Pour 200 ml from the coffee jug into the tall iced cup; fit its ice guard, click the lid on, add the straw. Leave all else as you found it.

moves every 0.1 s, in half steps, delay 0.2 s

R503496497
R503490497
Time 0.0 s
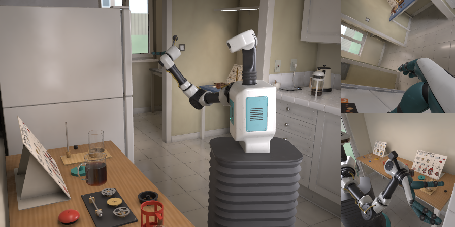C515 R483552800423505563560540569096t515488623i521606624m504606625r487607622l472604602e544607741

R503478497e504484500
R503464497e504468500
R506450498501500502500e506454498
R503444497e493452492
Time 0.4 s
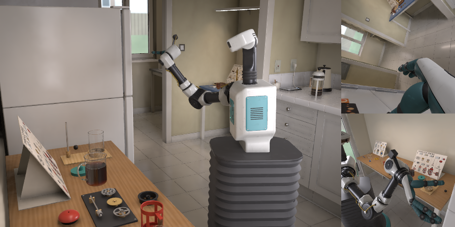C515 R484548800423505563559540569096t515488623i521606624m504606625r487607622l472604602e544604741

R501440497e487450488
R500448496e497454493
R501454497e504456499
R501456497e506458498
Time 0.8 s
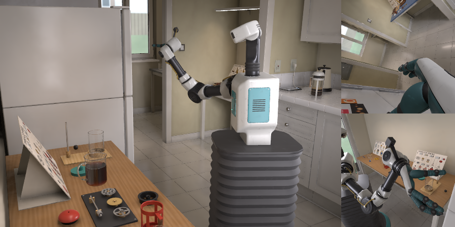C515 R484537800423505563559541570096t515488623i521606624m504606625r487607622l472604602e541595738

R501454497e504456499
R500456496e504456499
R500458496e506458500
R499458498e504458500
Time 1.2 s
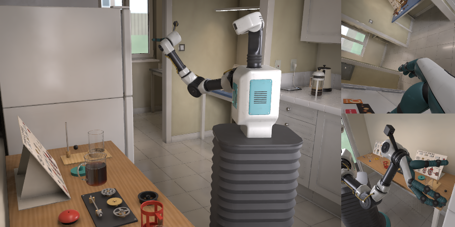C515 R484529800423505563559541570096t515488623i521606624m504606625r487607622l472604602e541586737

R501458497e507458501
R501458497e507458501
R501462497e510460504
R501470497e518466508
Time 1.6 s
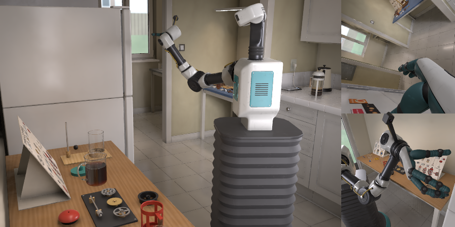C515 R484521800423505563559541570096t515488623i521606624m504606625r487607622l472604602e541578737

Re516480509
hold
hold
hold
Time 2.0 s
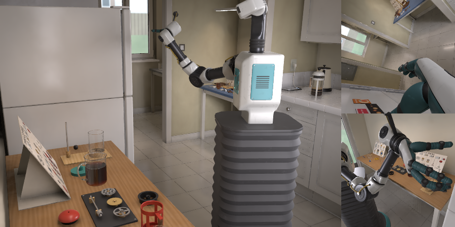C515 R484518800423505563559541569096t515488623i521606624m504606625r487607622l472604602e543574738

hold
hold
B498503500
B493510500
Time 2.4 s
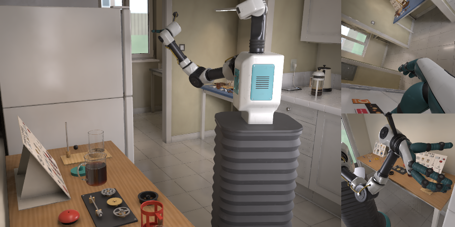C515 R483518800423505563559541569096t515488623i521606624m504606625r487607622l472604602e543574737

R504492494500500500500 B485521500
B478531500
B472538500
B470541500
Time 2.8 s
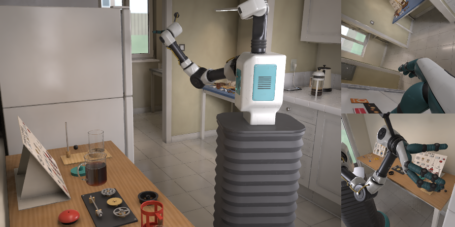C515 R488519794423506563559541569096t515488623i521606624m504606625r487607622l472604602e548574730

B469542500
R496502506 B472539500
B477532500
B484523500
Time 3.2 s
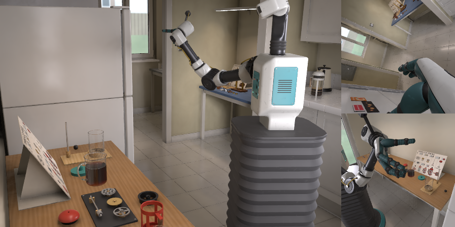C515 R503517774423504563559541570096t515488623i521606624m504606625r487607622l472604602e561574713

B492511500
B498501504
B502495513
B503491526
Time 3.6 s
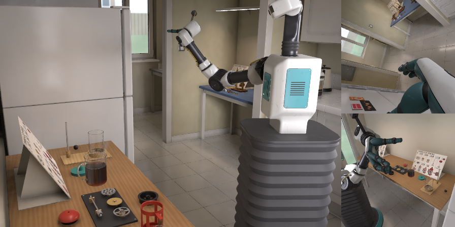C515 R507517769422505563559541570096t515488623i521606624m504606625r487607622l472604602e565574707

B504487538
B504483549
B505481559
B506478568
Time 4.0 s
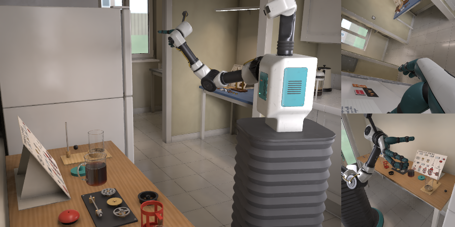C515 R487518762416505555552541575096t515488623i521606624m504606625r487607622l472604602e552574706

B508476573
B508474578
B508474579
B508474579
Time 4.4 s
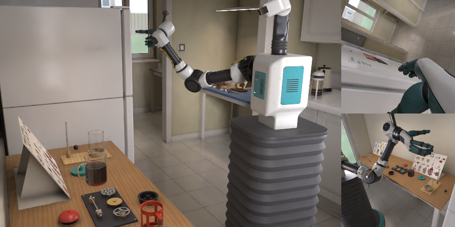C515 R452518742407505536535541584096t515488623i521606624m504606625r487607622l472604602e527574700

B508475575
B508477572
B507479564
B505482555
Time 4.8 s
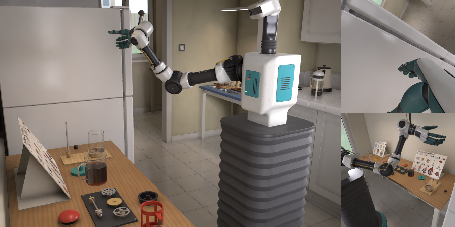C515 R419518712401505514515541590096t515488623i521606624m504606625r487607622l472604602e502574688

B504485546
B503489534
B502493522
hold
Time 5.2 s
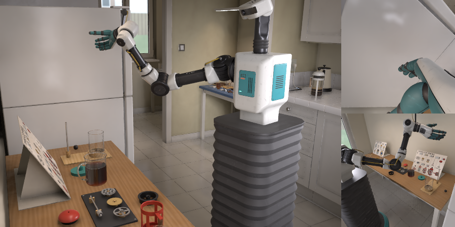C515 R402518690400505500502541591096t515488623i521606624m504606625r487607622l472604602e488574678

hold
hold
hold
hold
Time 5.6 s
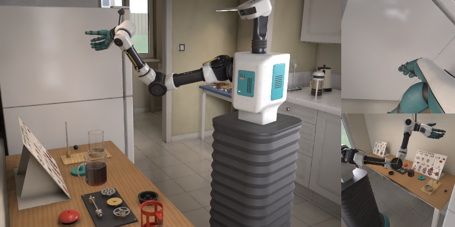C515 R401518687400505499501541591096t515488623i521606624m504606625r487607622l472604602e486574677

hold
hold
hold
hold
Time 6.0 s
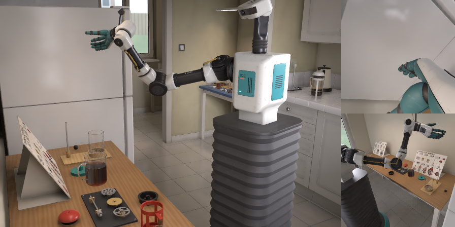C515 R401518688400505499501541591096t515488623i521606624m504606625r487607622l472604602e487574677

hold
R503498497
R500502494503498497500
R495510487507494491500
R492516480510490487500
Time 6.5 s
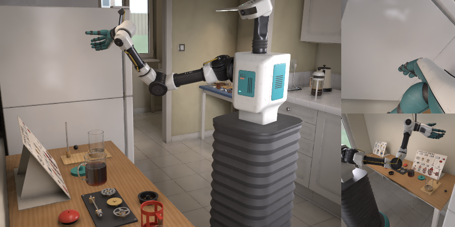C515 R401518687400505499501541591096t515488623i521606624m504606625r487607622l472604602e487574677

R489524472513486484500
R486530465516482481500
R486538458521478477500
R485544452524474473500
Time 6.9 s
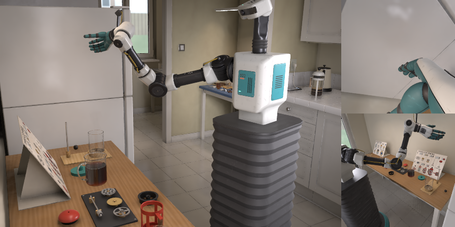C515 R398523683401515492497534594096t515488623i521606624m504606625r487607622l472604602e486576675

R483550447527470472500
R484556439529466469500
R487562434532462468500
R491568428535458469500
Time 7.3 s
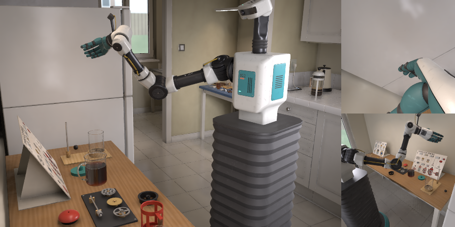C515 R395534673409536478484519597096t515488623i521606624m504606625r487607622l472604602e487579671

R492570426537454468500
R497572423537452468500
R503574421538448470500
R509578421538444472500
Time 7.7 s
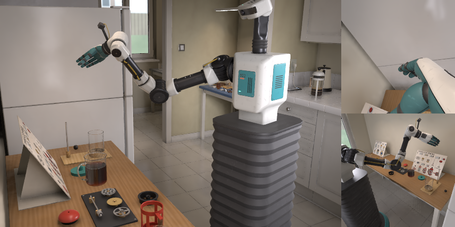C515 R393550658429562466458502591096t515488623i521606624m504606625r487607622l472604602e487583665

R514578421539442474500
R518576422538440476500
R521572423537440479500
R524572426536438481500
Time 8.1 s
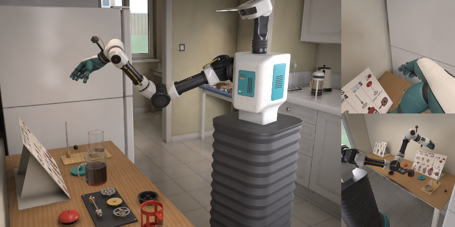C515 R395567642457583463426492567096t515488623i521606624m504606625r487607622l472604602e489587660

R527570427533438485500
R531564432532440487500
R532560435528440489500
R534554439525442492500
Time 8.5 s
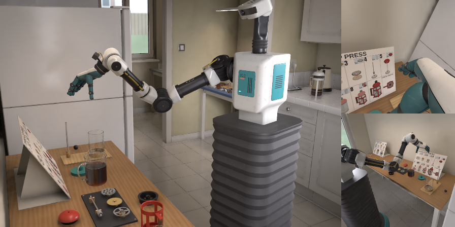C515 R400583627483595472404491528096t515488623i521606624m504606625r487607622l472604602e491592654

R531550442524444495500
R530546447520448496500
R528540452518452497500
R527534459514456499500
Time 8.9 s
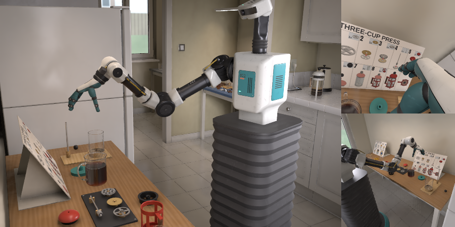C515 R407594616497599486401495487096t515488623i521606624m504606625r487607622l472604602e493595649

R526530464511460500500
R524524469509466501500
R520518475507472501500
R515514479506478500500
